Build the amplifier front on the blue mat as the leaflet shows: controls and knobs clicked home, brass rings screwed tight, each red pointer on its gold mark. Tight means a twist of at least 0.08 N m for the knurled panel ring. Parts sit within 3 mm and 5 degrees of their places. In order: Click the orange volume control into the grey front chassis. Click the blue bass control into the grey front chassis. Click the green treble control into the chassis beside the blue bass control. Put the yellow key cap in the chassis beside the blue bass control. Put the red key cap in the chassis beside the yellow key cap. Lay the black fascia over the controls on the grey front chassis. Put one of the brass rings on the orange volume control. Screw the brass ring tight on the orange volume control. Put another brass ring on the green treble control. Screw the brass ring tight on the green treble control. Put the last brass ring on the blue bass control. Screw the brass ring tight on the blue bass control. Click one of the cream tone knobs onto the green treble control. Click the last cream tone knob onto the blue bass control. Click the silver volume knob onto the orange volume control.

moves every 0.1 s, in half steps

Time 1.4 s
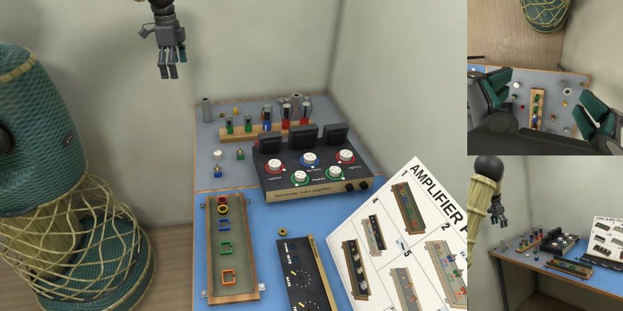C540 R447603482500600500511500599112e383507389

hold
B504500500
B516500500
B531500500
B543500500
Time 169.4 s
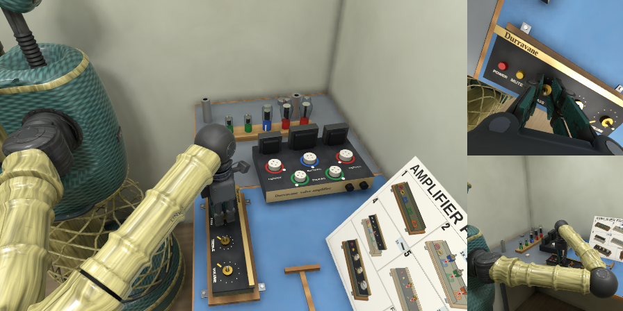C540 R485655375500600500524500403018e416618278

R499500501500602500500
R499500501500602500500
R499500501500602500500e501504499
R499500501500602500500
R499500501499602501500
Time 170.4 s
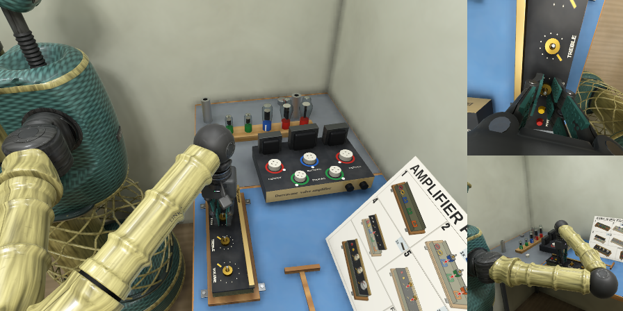C540 R485655375500600500401500515018e416618278

R499500501500602500500
R499500501500602500500e503504500
R499500501499602501500
R499500501499602501500
R499500501500602500500
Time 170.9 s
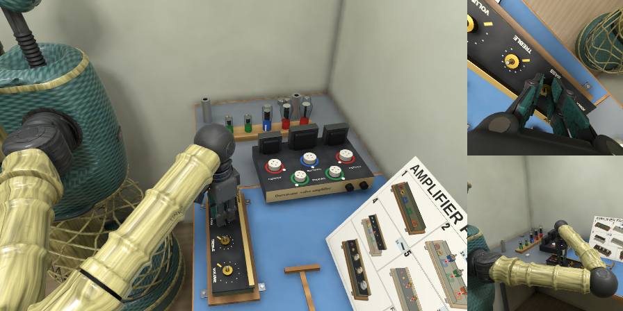C540 R485655375501600500457500590018e416617278

R499500501500602500500
R499500501500602500500e503504500
R499500501500602500500
R499500501500602500500
R499500501500602500500
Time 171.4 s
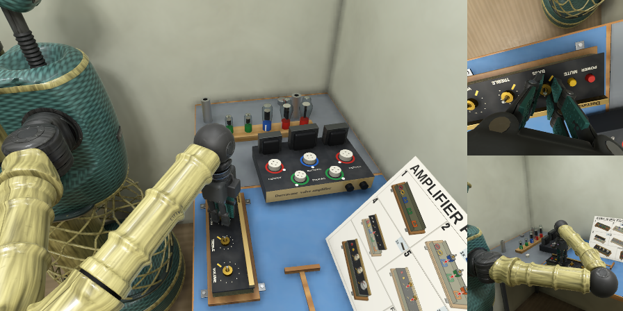C540 R485655375501600500550500586018e416617278

R499500501501602501500
R499500501501602501500e500502500
R499500501500602500500
R499500501500584500500
R499500501500546500500
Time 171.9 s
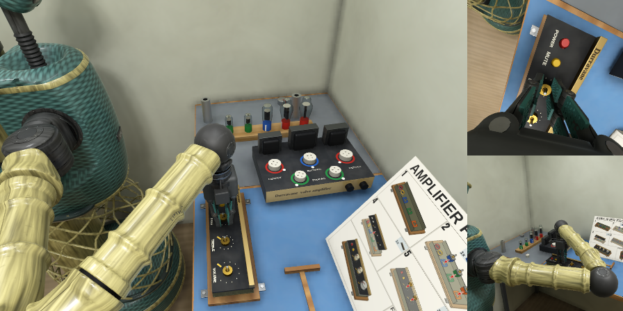C540 R485655375500600500598500518018e416616278

hold
hold
R499500501500500500510
R499500501500500500509
hold
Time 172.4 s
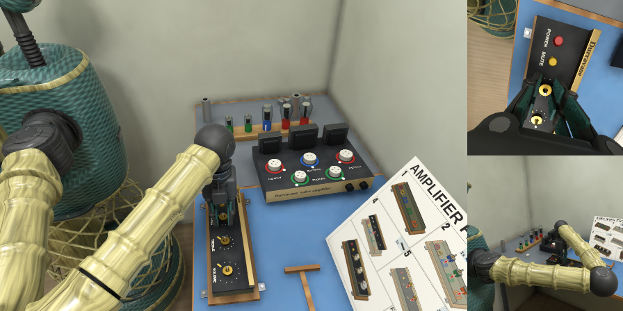C540 R485655375500600500600500505028e416616278

hold
R500500500500496500500
R500500500500464500500
R499500501500424500500e503508500
R500498503500404500500
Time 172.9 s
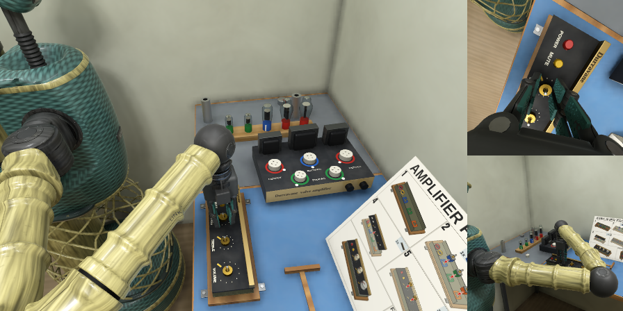C540 R485655375500600500594500533027e416617278

R501500501500400500500
R500498500500400500500
R499498501500398500500
R499498501500398500500e503506500
R499500501500398500500
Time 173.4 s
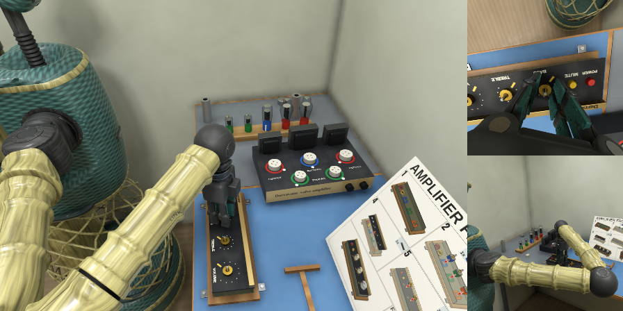C540 R485655375500600500526500597027e416617278

R499500501500398500500
R500498500500398500500
R501498501500400500500
R501500501500398500500e503506500
R499500501500398500500
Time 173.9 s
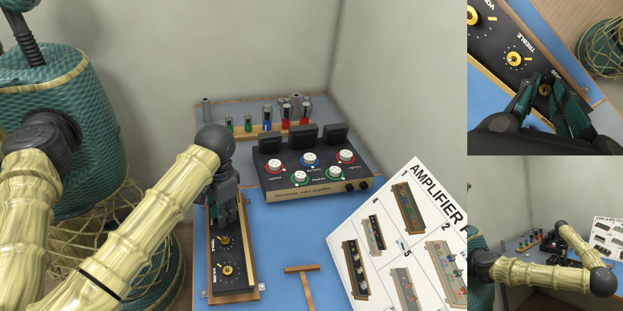C540 R485655375500600500434500575027e416617278

R499500501500400500500
R499498501499400499500
R499498501500398500500
R500498500500398500500e503506500
R500500500500398500500
